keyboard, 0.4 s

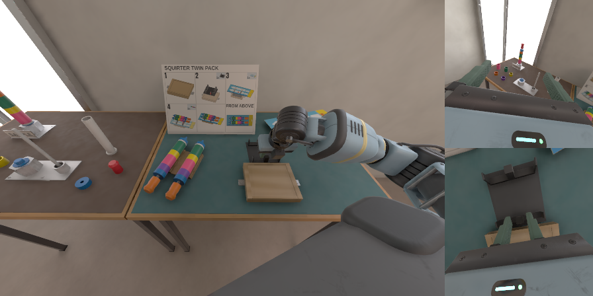R 170 414 377, 0 93 37, 100 -1 2, 31. L -557 70 -28, -58 7 81, 82 8 57, 110. Base. Head -22 45. Camera 464, 0 71 70, 100 0 0

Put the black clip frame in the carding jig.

R> a1 f21 x8
